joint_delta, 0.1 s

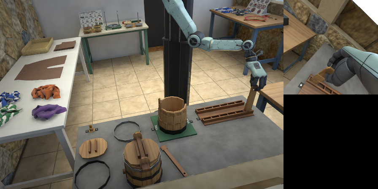R joints -90 31 66 -26 -71 46, 148 686 220, 0 -1 -100, 68 73 0, 28, tips 19 33 148, 31 80 150, 8 80 150, -13 48 80. Torso joints 830. Base. Camera 1407 756 935, -65 -52 -56, -58 81 -8

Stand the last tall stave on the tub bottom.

R501498456492545525499t500500500i500500500m500500500r500500500
